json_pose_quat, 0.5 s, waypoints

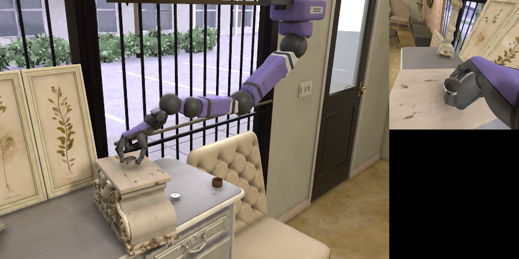R 789 -110 227, 35 22 -91, 70 -71 10, 39, tips 15 17 122, 24 71 123, 6 71 123, -8 28 65, -17 31 57. Base. Camera 1373 820 703, -65 -68 -32, -72 69 0
{"arm": {"position": [0.789, -0.110, 0.227], "rotation": [0.033, -0.901, -0.380, -0.206], "gripper": 0.039, "thumb": [0.015, 0.017, 0.122], "index": [0.024, 0.071, 0.123], "middle": [0.006, 0.071, 0.123], "ring": [-0.008, 0.028, 0.065], "little": [-0.017, 0.031, 0.057]}, "base": [0.000, 0.000, 0.000]}

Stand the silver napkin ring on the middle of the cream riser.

{"arm": {"position": [0.789, -0.107, 0.221], "rotation": [0.032, -0.900, -0.382, -0.210], "gripper": 0.024, "thumb": [0.017, 0.038, 0.117], "index": [0.023, 0.060, 0.121], "middle": [0.006, 0.062, 0.120], "ring": [-0.008, 0.028, 0.064]}}
